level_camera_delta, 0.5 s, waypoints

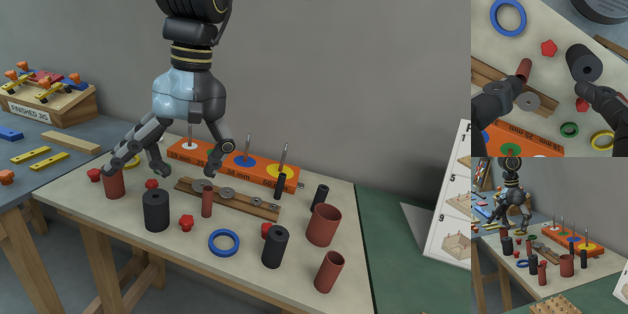R -62 239 371, -2 100 -1, -98 -2 -18, 59, tips 0 -43 176, 30 124 157, 0 39 178, -30 124 157. Camera 384, 6 49 87, 99 -12 0

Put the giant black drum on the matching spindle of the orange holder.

R442537491500493501499t500500500i500500500m500500500r500500500
